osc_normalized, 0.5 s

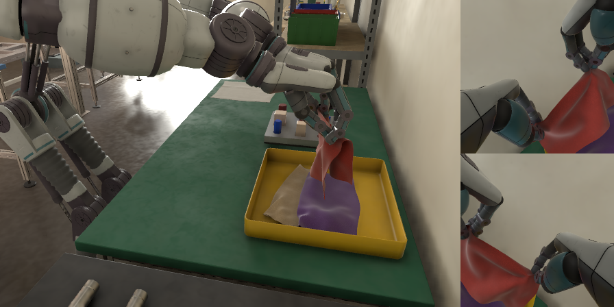R 871 -382 1011, 37 0 -93, 92 17 36, 0, tips 21 67 148, 32 80 154, 6 67 151. L 869 -195 993, 37 0 -93, -92 16 -37, 0, tips 21 -47 154, 30 -63 155, 6 -60 154. Base. Camera 840 -1033 1303, -20 86 -47, 97 23 0

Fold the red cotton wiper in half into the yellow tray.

[0.384, -0.019, -0.121, 0.002, -0.080, -0.008, 1.00, 0.003, 0.006, -0.002, 0.000, 0.000, 0.000, 0.000, 0.000, 0.000, 0.383, -0.020, -0.105, -0.002, -0.081, 0.007, 1.00, 0.000, 0.000, 0.000, 0.000, 0.000, 0.000, 0.000, 0.000, 0.000, 0.000, 0.000, 0.000]
